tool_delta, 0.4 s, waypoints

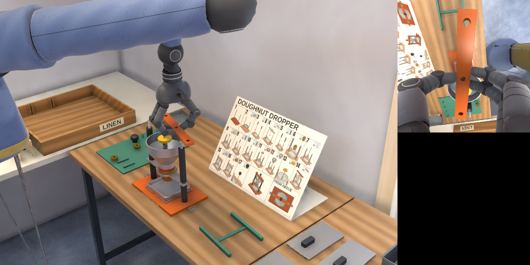R -98 747 1383, 1 100 0, -91 1 -41, 23, tips 0 -24 158, 15 21 160, -15 21 160. Base. Camera 1036, -2 48 88, 100 3 0

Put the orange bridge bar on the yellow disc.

R462527505499500472485t500508497i500493497m500493497 B500500500
